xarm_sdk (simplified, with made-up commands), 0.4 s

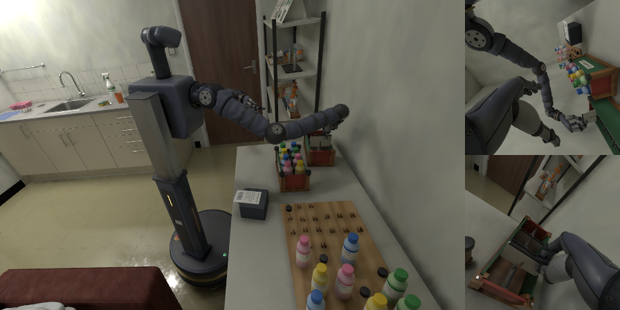R 367 -703 956, 8 4 -100, 96 28 9, 0, tips 15 38 123, 24 51 125, 6 51 125, -10 43 56, -22 42 51. L 387 -333 1074, -4 -96 -28, 98 1 -18, 96, tips 15 12 123, 21 -106 124, 4 -106 125, -13 -107 122, -28 -104 102. Base. Camera -756 -765 1572, 73 42 -54, 42 -90 -13
right.set_servo_cartesian([367.1, -702.6, 955.9, 174.9, -0.8, 106.3])
right.set_gripper_position(0)
right.move_thumb(15.1, 38.1, 123.1)
right.move_index(23.7, 51.1, 125.1)
right.move_middle(6.3, 51.0, 125.2)
right.move_ring(-10.0, 43.1, 55.7)
right.move_little(-21.9, 41.8, 50.8)
left.set_servo_cartesian([386.6, -332.6, 1074.1, -146.9, 70.3, 122.4])
left.set_gripper_position(850)
left.move_thumb(15.1, 12.0, 123.1)
left.move_index(21.1, -105.7, 124.2)
left.move_middle(4.0, -106.2, 125.3)
left.move_ring(-12.5, -106.9, 121.5)
left.move_little(-28.1, -104.4, 102.2)
base.move(0.0, 0.0, 0.0)

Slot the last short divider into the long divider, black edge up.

right.set_servo_cartesian([366.7, -702.2, 939.3, 175.0, -0.8, 106.4])
right.move_thumb(23.1, 84.2, 92.0)
right.move_index(15.9, 25.7, 109.8)
right.move_middle(3.3, 24.1, 105.3)
right.move_ring(-10.4, 42.6, 55.8)
right.move_little(-21.4, 41.4, 51.6)
left.set_servo_cartesian([386.6, -332.5, 1074.1, -146.9, 70.3, 122.4])
